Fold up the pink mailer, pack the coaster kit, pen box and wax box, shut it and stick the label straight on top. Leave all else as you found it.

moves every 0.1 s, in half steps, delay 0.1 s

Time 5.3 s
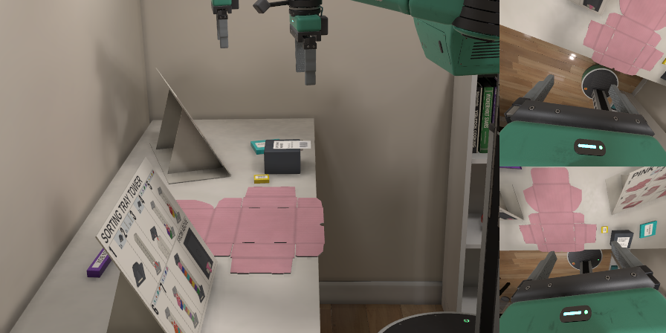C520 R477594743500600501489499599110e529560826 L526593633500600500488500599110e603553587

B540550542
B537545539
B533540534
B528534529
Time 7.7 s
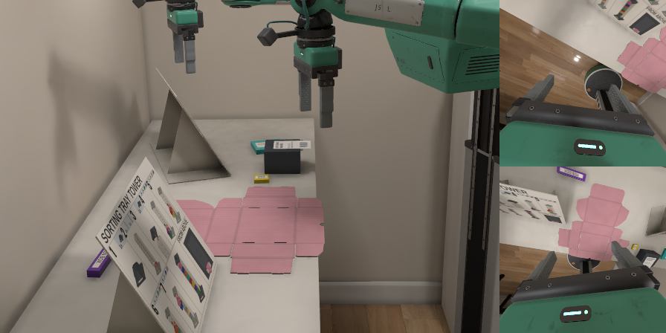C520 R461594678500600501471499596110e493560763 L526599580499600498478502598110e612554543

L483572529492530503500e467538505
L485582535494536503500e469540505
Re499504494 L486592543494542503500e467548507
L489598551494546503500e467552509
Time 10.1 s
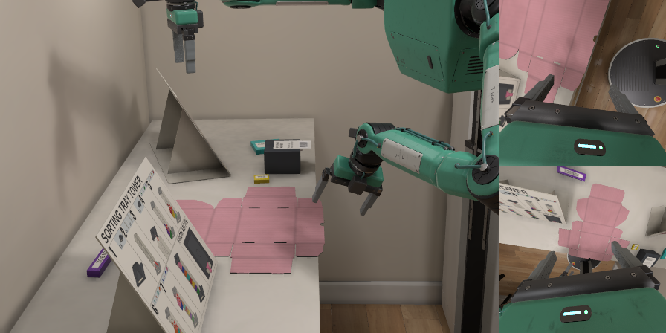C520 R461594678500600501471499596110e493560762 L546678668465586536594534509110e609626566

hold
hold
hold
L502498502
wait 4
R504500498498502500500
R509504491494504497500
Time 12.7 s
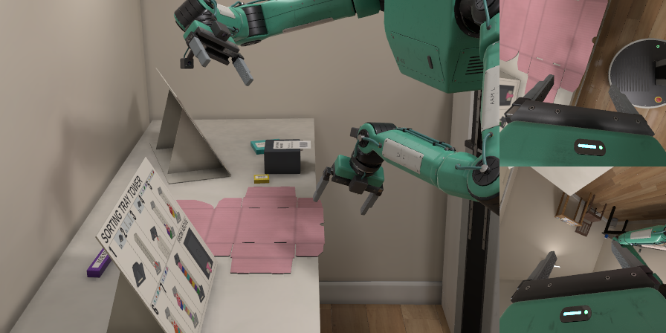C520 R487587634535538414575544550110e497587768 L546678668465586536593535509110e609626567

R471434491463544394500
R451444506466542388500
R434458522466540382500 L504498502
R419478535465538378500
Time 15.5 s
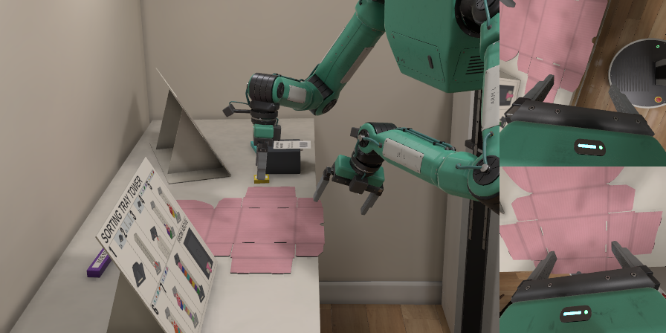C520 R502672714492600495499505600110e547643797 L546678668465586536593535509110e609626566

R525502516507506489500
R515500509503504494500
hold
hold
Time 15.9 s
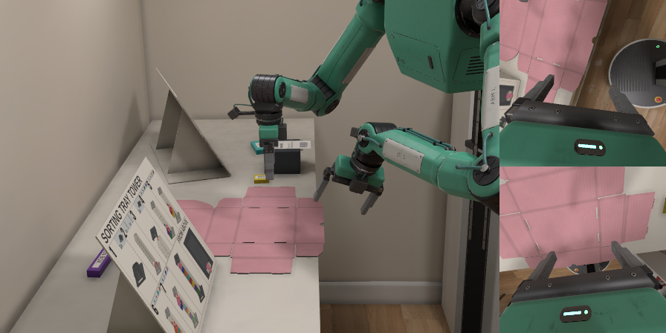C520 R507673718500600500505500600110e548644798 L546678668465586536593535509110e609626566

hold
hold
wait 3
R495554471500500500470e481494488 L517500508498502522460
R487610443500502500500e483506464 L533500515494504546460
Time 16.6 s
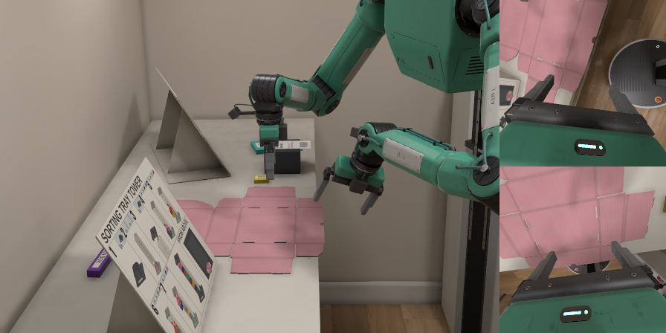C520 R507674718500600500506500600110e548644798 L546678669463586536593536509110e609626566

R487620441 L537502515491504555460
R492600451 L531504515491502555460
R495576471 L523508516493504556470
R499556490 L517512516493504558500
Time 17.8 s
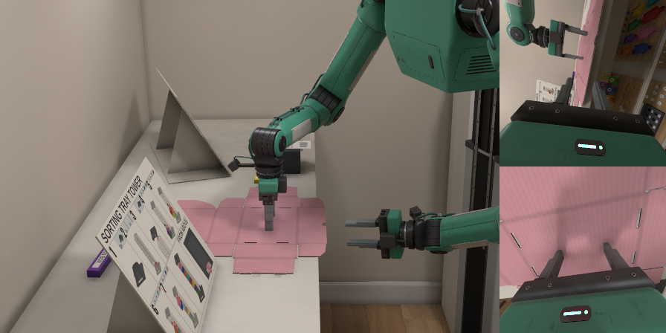C520 R507704705499600499507501600080e550649788 L551702676406505533505600500040e641647587

R544506500
R526506500 L502498498
hold
hold
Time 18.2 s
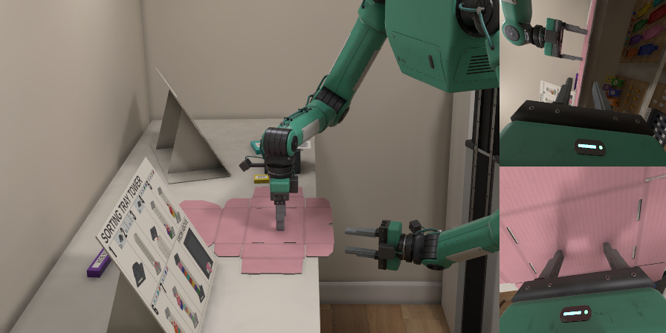C520 R513704705499600499508501600080e554650789 L551705677406500533500600501040e637649592

hold
hold
L469498509500498502486
L442498517
L444498517
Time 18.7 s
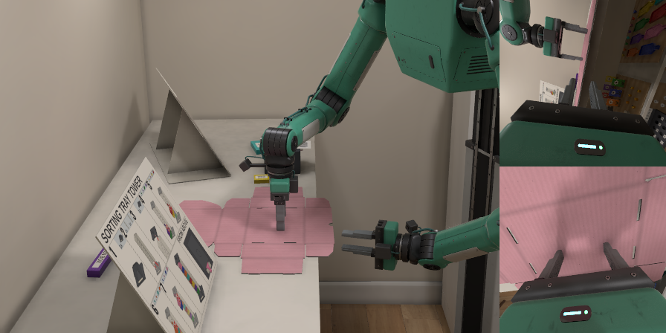C520 R513704705499600499508501600080e553650789 L547704678405499533499600501026e636650593

R504498502502500498476 L471500511500500498474
R504456502498498498500
R502406502490496499500
R497376514472494497500e487474553 L502498500
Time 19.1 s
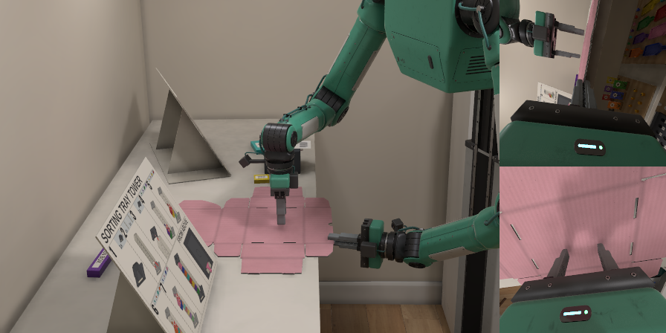C520 R513698705500600498507502600056e553650790 L541704679405500533500600501002e632652596

R491370533458492494500
R485372555451490492500
R484380569451490492500 L502494502
R481400579450490493500 L502472500500500504500
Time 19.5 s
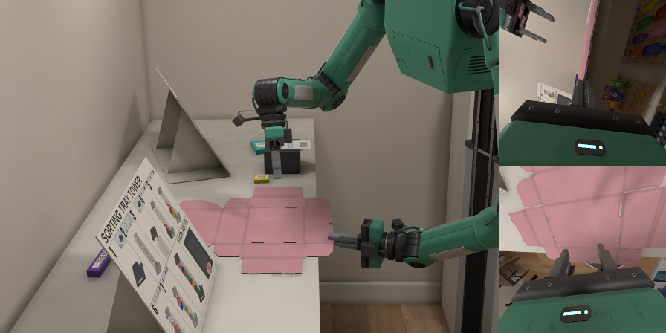C520 R511672713505595469502531595056e553643806 L541704680405500532500600500002e632652595

R478422582448490493500 L502446498501500508500
R478450584447490491500e564452588 L505426492501504508500
R478476584446490493500e570468565 L509418487501508508500
R476490592446490493500e570484543 L516416477501508508500
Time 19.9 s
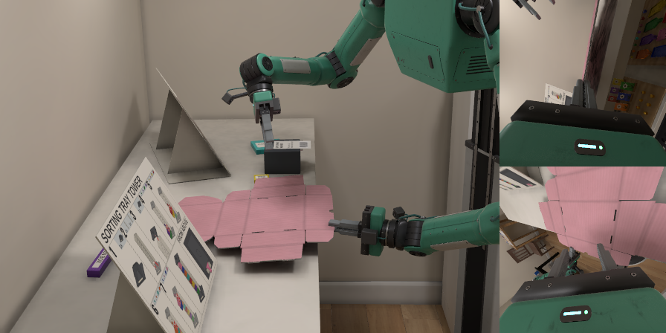C520 R507658730513577438498563577056e563631827 L542693679406497534497600500002e634650591

R471496602446492493500 L521422470501508508500
R473500600444492493500 L526432462503514508500
R476506588444490493500 L532444455503520510500
R484510561446490493500 L539454443503522512500
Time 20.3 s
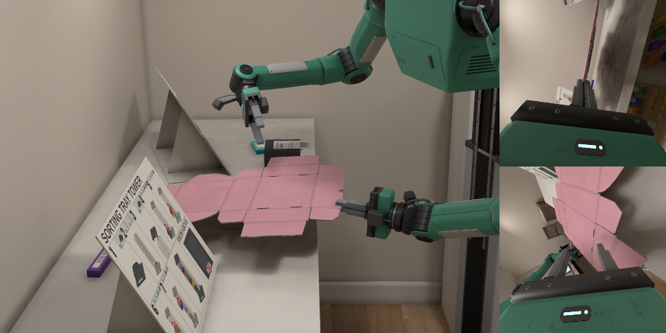C520 R501658751521546414497588547056e576630833 L546678672410493543493600502002e636641579

R493518528446490493500 L540464437503520512500
R509544487446488493500 L528478456
R520562456450490493500
R518546459468494495500 L504498500502500502500
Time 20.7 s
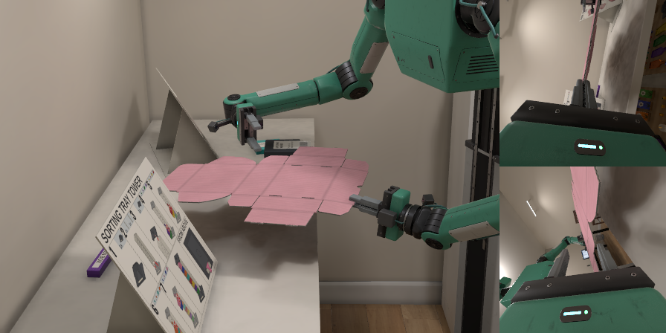C520 R500665755529509405499600509056e575639823 L552672662416487553487599504002e636628565

hold
L502498500
hold
hold
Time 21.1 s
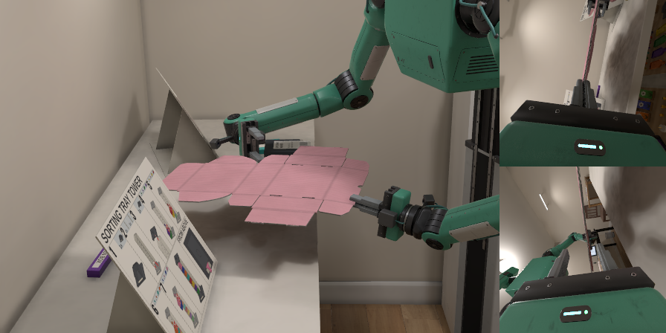C520 R502669751531500405500600500056e574645815 L552672662416487553487599504002e636628565

R502500500 L502498500502500502500
hold
hold
R516504453500498500491
R528510412500498498474
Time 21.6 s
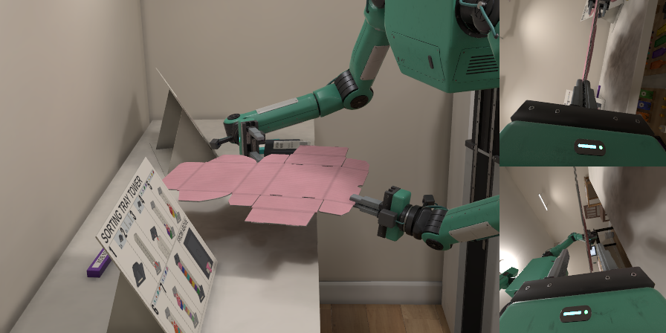C520 R502669751531500405500600500056e574645815 L552672662416486553487599504002e636628565

R528508412
R519500444502500500470
R512498473
R505498492500500500500
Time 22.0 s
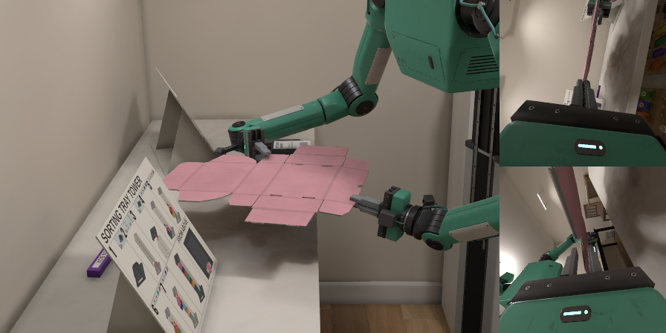C520 R506671735532500405501600501009e577649809 L552672662416486553487599505002e636628565

hold
R502498498500500504500 L498498502500500500500
R503490494507498529500 L500500502499498490500
R501480492515496556500 L500502502496496480500
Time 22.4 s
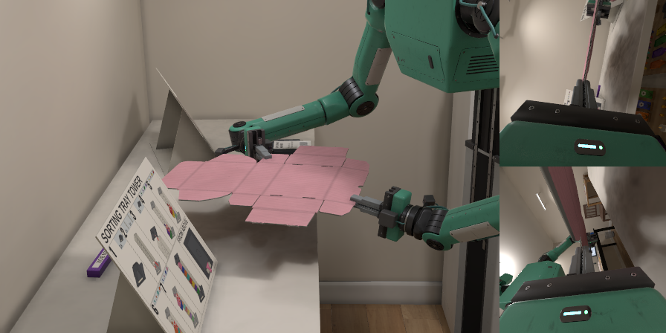C520 R506671735532501405500600501002e577649809 L553672662416487553487599504002e636628565

R503474490518494568500 L500498502494494473500
R507476489520494572500 L500492502494494473500
R511480487519494574500 L500490502494496473500
R513482485517494574500 L498490504494496473500
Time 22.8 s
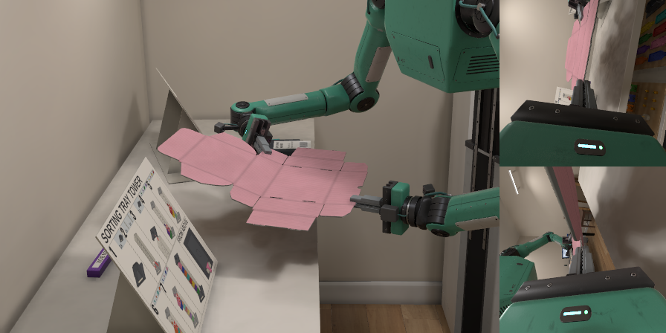C520 R506667733528526408459590512002e579646814 L553672662414504550504600499002e641625564

R517484486518492572500 L496490504496496474500
R521486486516492572500 L496490504496496474500
R523490486515492574500 L494490503494496473500
R523494486513492574500 L493490505494496473500
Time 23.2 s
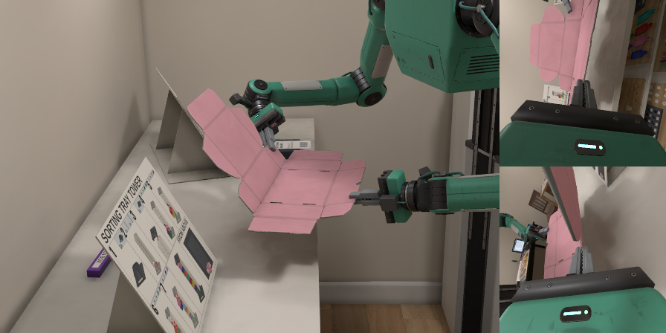C520 R508663731511549414419555521002e586644819 L552671662415522548523597496002e643623562

R526496484514492572500 L493492505494496473500
R526500484512494571500 L494494503495496471500
R528504484510492571500 L494496503493496471500
R528508484510492571500e587498488 L493496505493496471500
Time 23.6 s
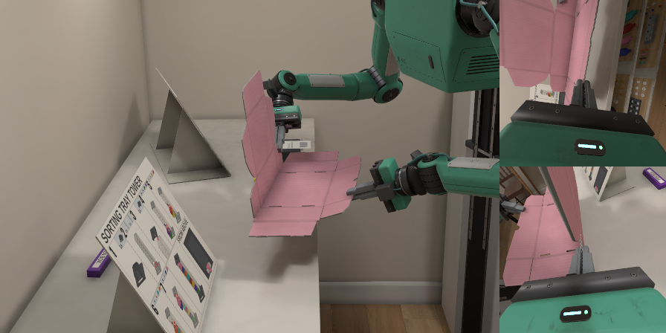C520 R513663728485559421402504522002e599642821 L551669662420540544541591493003e637620559

R527512486510492571500e590496484 L491496505495496471500
R525516486510492571500e586488486 L491496505495496471500
R523520488510492571500e571480496 L491498505495496471500
R519522490508492567500e545474512 L491498505495498471500
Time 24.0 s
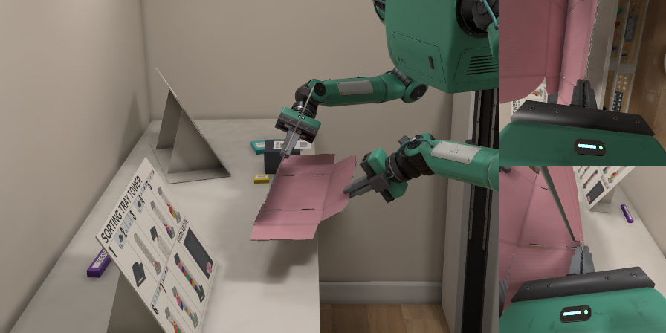C520 R517666726458552426413453516002e618641818 L550668662428557540559580490003e626618557

R511520491504492543500 L491500505496498474500
R497514492501490512500 L489502505496496474500
R479508492498490478500 L481502506495492461500
R465504489494488453500 L473502506495490445500
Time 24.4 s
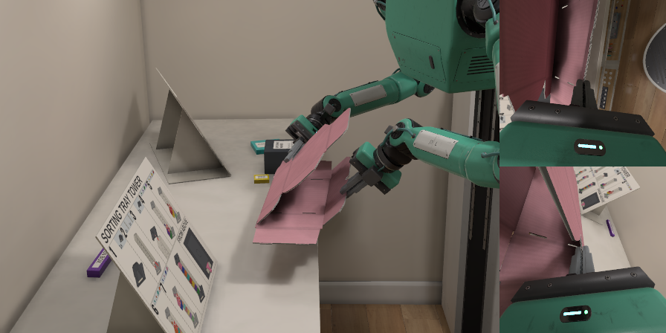C520 R519670724447541426431429510002e622638820 L548668662440571536573567489002e615616558

R459502486493488439500 L470506503494492437500
R455504488494488435500e373520501 L468508503494492433500
R455508488494488435500e372516490 L468510503494490433500
R457510486496488435500e371512480 L468512501494490433500
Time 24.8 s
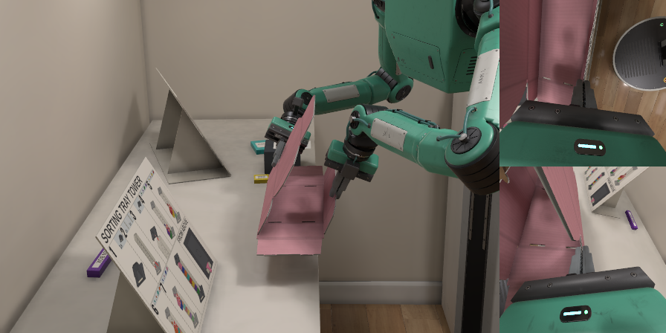C520 R510671722470554421409460507002e601643821 L542669663472591530595531493002e594612561

R455512484498488436500e374510469 L468516499496490433500
R455514484500488436500e377510457 L466520499498490434500
R453518482500488434500 L466524497500490434500
R453520482502490436500 L466528495500490436500
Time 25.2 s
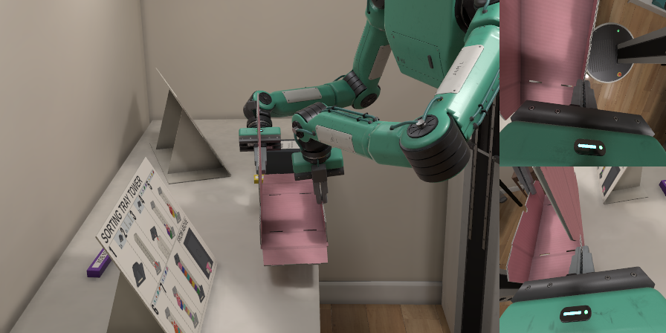C520 R500675719503558419400506500002e576645815 L535673663516595527599483500002e577610570

R454524480504490436500 L470532495500490436500
R458526478503490440500 L474534494501490440500
R468522477501490462500 L484530495502490460500
R478516478501490486500 L497522494499490488500
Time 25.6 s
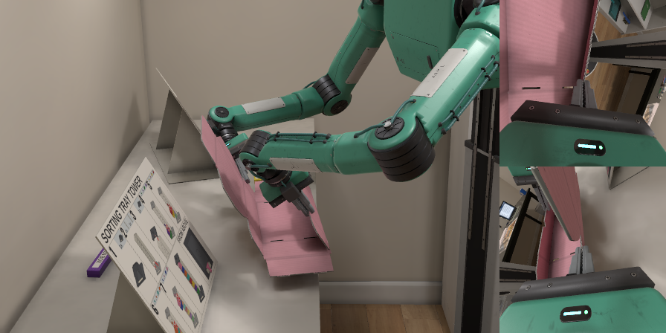C520 R489680715535551421413549494002e554645801 L528679662555578531581441505002e566615584

R484516476500488500500 L511514495496488522500
R484518474498488502500 L520508496492486545500
R482520472498488502500 L524508498489486555500e552484436
R478520474500490502500 L524508500489488557500
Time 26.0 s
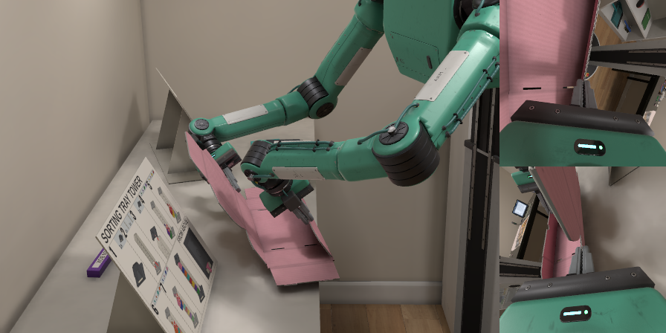C520 R484685710544548425417555486002e544644792 L529683661544583534585449513002e571616580

R478522474500488502500 L524512502489488557500
R480522474500488502500 L524514504487488557500
R482520474498490502500 L526518506485488555500
R484520476498492502500 L523520508485490553500
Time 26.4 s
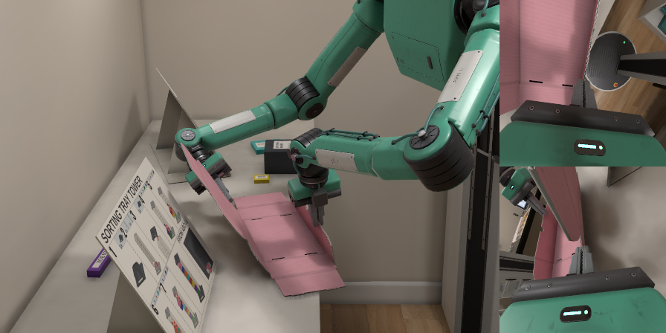C520 R479689705551549429418554479002e535642781 L534686661503596528596490524002e583615569

R491520485500494502500 L519520508488494543500
R499516494500498500528 L514516505493498530500
R504512500 L506514503497500516500
hold
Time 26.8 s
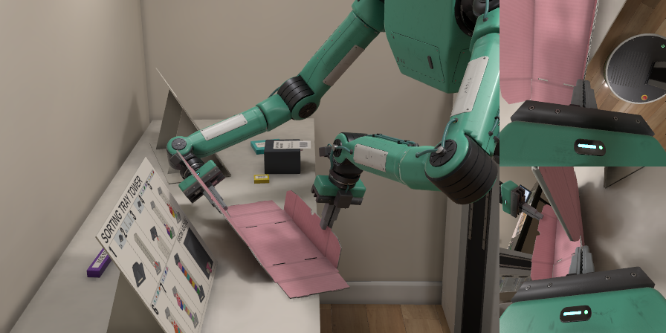C520 R477693702553548430419553475010e530640774 L538689662471594519593523529003e591621569

hold
hold
hold
hold
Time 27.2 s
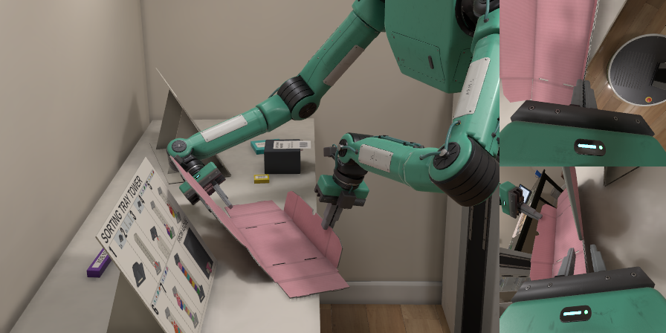C520 R477694702554549431419553475030e530639774 L538689663469593519592525529002e592621569

hold
R481476530
R461458557500500502494
R455462554499494506500
R465484533499486512485
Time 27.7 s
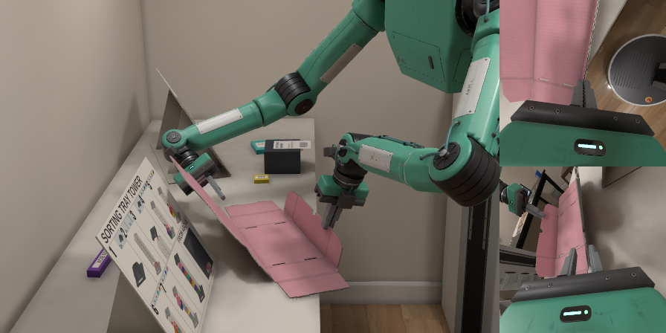C520 R472689709553549431419553475024e528637776 L538689663469593519592525529002e592621569

R470502515500474520500
R475518506501466528492
R488528501501464528500
R502536496500470524500
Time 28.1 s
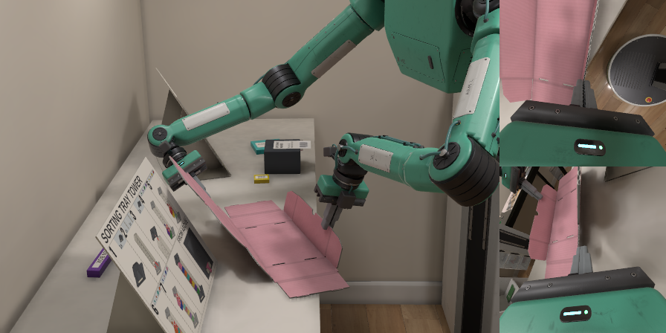C520 R466691712557558442418540459000e520630772 L538689663469593519592525529002e592621569

R528546480500476518500
R549550468501484516500
R556532479501498516500
R554504503500512518500
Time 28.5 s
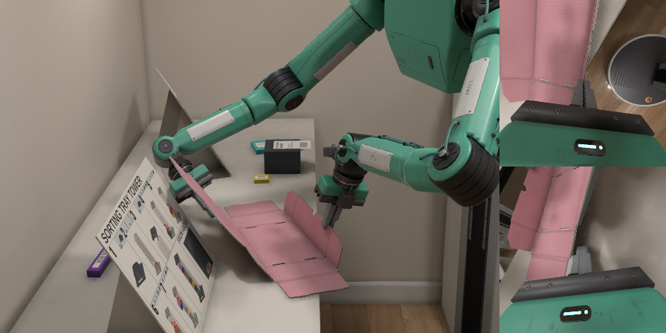C520 R472700708557566451421529446000e521631768 L538689663469593519592525529002e592621569

R553488519500518520500e577542607
R566488508504522526500
R577486491507526531500
R578484463507524531500
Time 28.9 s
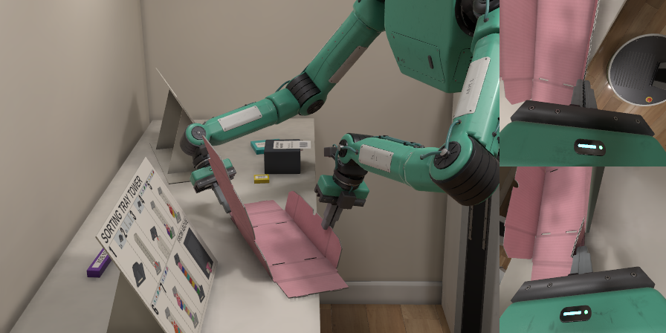C520 R483697710538575446410515458000e536640788 L538689662469593519593525529002e593621569

R557478447505520529500
R538486437506516525500
R522498436506512521500
R508508436507508517500 L498510498498504498500
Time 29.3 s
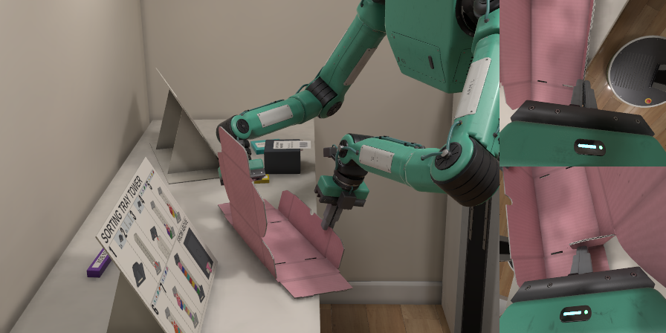C520 R494694699514583446404498472000e550645797 L538689662468593519592525531003e593621569

R493516443507506513500
R486518457507504511500
R487516471507502509500
R489510485505502507500
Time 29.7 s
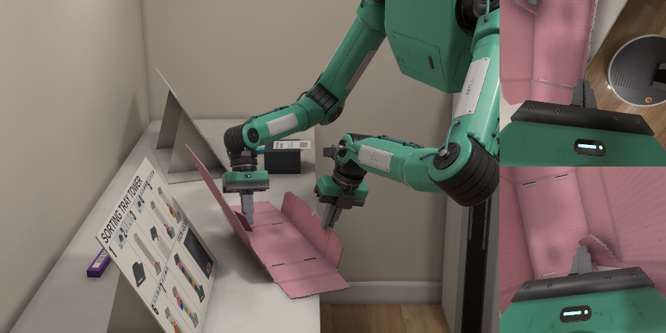C520 R492697688504587450404490475000e549648789 L538689663469593519592525529002e592621569

hold
R510490523498498496500
R523472556493496487500
R510474585489492483500
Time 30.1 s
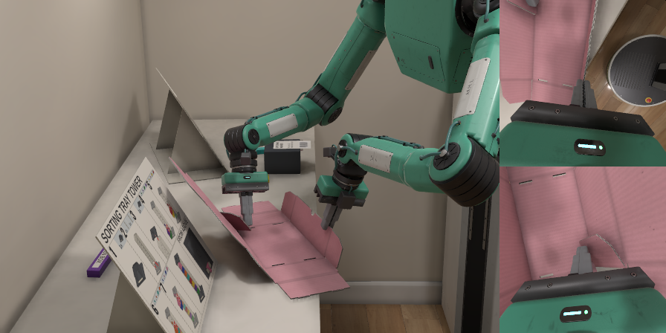C520 R492697690504587451404491475000e549648788 L538689663469593519592525529002e592621569

R487486599488490481500
R488492609485496487500
R509486619484504499500
R536484608485508507500e579476600
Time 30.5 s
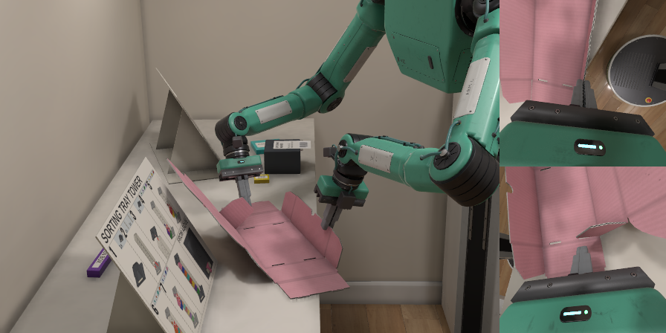C520 R492694711515581443404498472000e551643803 L538689662469593519592525529002e593621569

R557486585485510509500
R587494558485510507500
R614498545488508505500
R618502531491506505500
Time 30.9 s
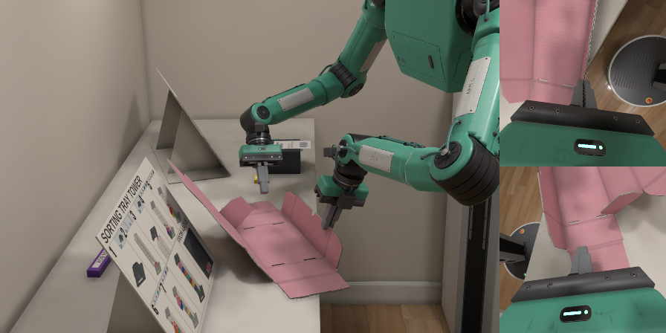C520 R506692728506575434403490479000e569637823 L538689663469593519592525529002e593621569

R599504519491506505500
R560526485491506505500
R523556448494504503500
R482548438500498498500e482558436
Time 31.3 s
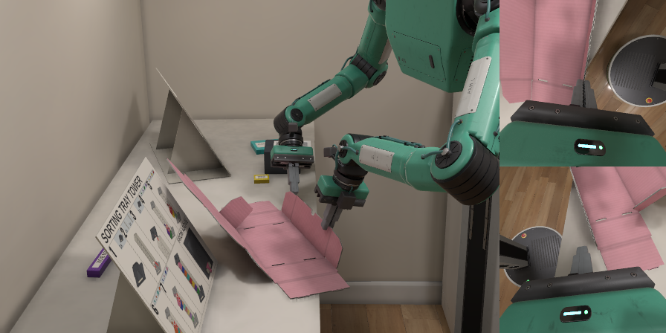C520 R523696729500571430402485485000e587632832 L538689663468593519592525529002e593621569

R448510457509490493500
R435484462515486489500
R442480453521484488500
R464484436521488490500
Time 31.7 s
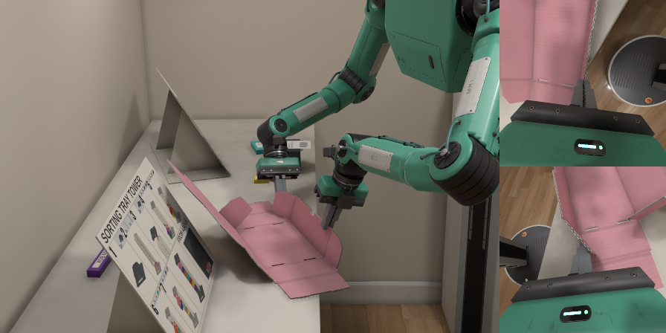C520 R513698718509576435403492477000e576641820 L538689663469593519592525530002e592621569

R480486428521490492500
R504492430519490492500
R518498439519490492500
R533504449515492491500
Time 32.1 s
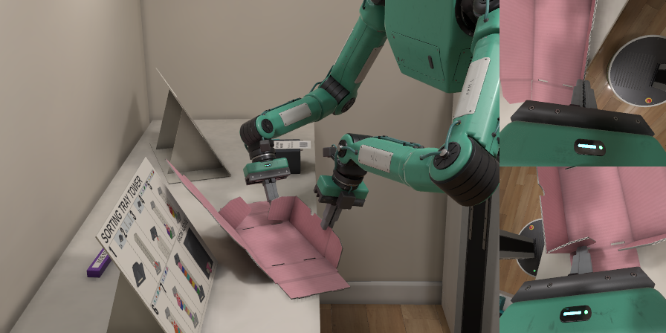C520 R510696704520583448405503469000e560646806 L538689663469593519592525530002e592621569

R540504459513494493500
R543506474512496497500
R538506483510498499500
R525504494506498499500
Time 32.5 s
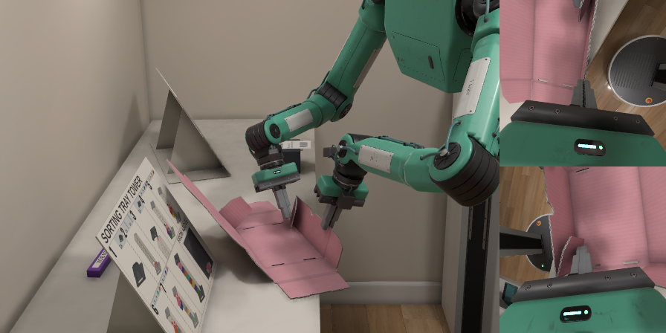C520 R518698696525587458407510466000e557648797 L538689663469593519592525529002e593621569

hold
R479496512496502502500
R447488531488504505500e500490522
R440488561481508508500
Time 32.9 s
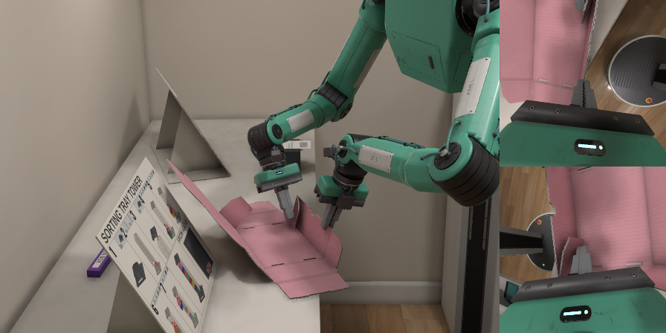C520 R517697697524587457406509466000e557649797 L538689663469593519592525529002e593621569

R458494585479510508518
R475484572499506512500
R482462539525502514531
R481446508543500516500
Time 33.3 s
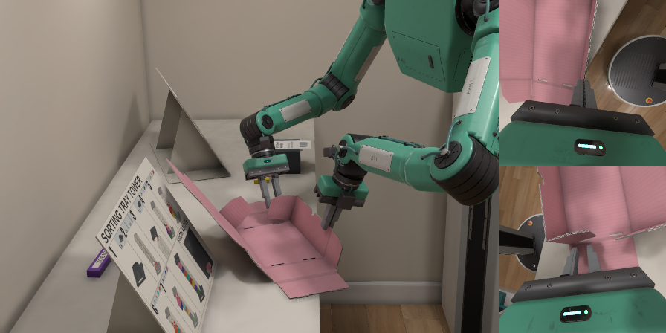C520 R509694712516586452405500470028e561644809 L538689663468593519592525529002e593621569

R478442498549500514500
R482454496537500511500
R492478499
R500496502
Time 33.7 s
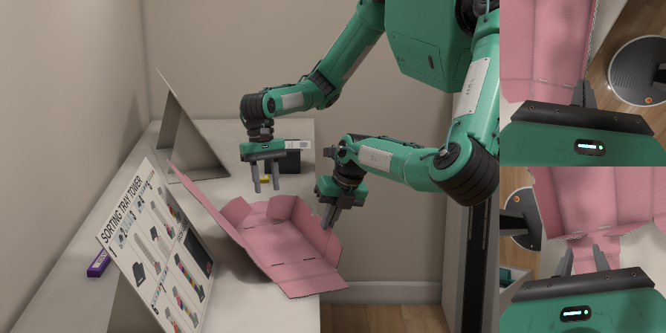C520 R505684712507597477405500470039e549641804 L538689663469593519592525529002e592621569

hold
R500498500500500500523
R489486485512500505500
R473468465529500511533
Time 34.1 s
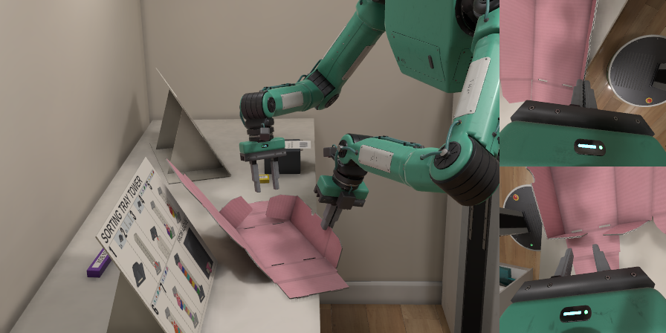C520 R504684712507597478405500470049e548641804 L538689663469593519592525529002e593621569

R448466449533500511500
R431480444527500509500
R445492461518500506500
R475496484
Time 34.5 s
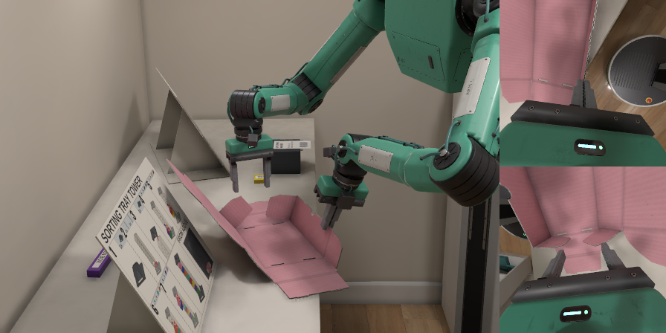C520 R493679702501600499404500470072e535640787 L538689663469593519592525529002e592621569

hold
hold
hold
hold
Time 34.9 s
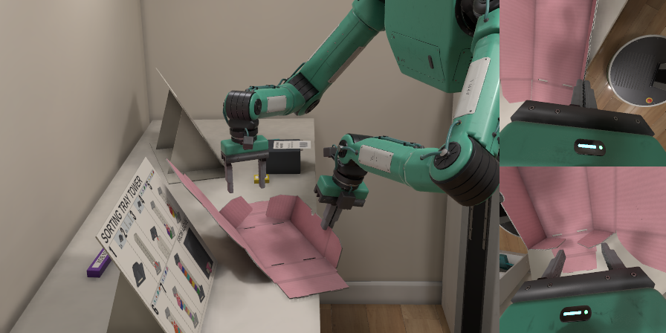C520 R492679701500600500404500470072e532639783 L538689663468593519592525529002e593621569

hold
R498514500
R496526500
R494530497 L496508496501500492500
R494528497498500500500 L493508493501500484500
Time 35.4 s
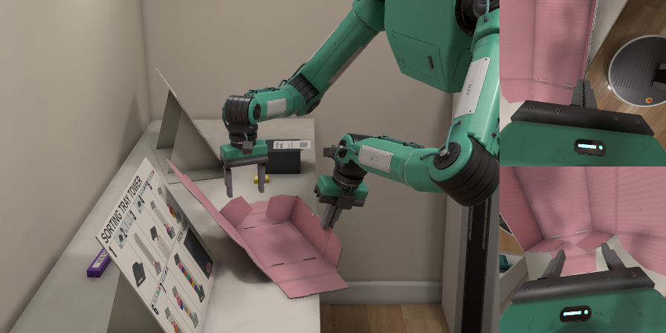C520 R491682701500600501405500470072e533639783 L538689663469593519592525529002e593621569

R504518502 L489508493504502480500
R517508508 L489508493504502478500
R527508509 L489508493504502478500
R531510509e517512508 L491508493504500480500
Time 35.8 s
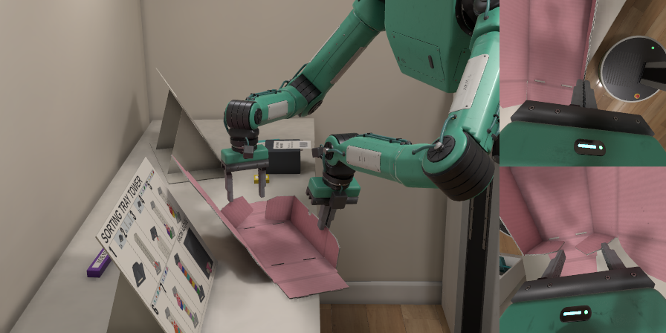C520 R492685701499600499405499470072e534640784 L536689662482595524595511530002e589618569

R531512511e519512508 L493510493501500486500
R531516511 L496510496501502490500
R529518511 L498510496
R525518508
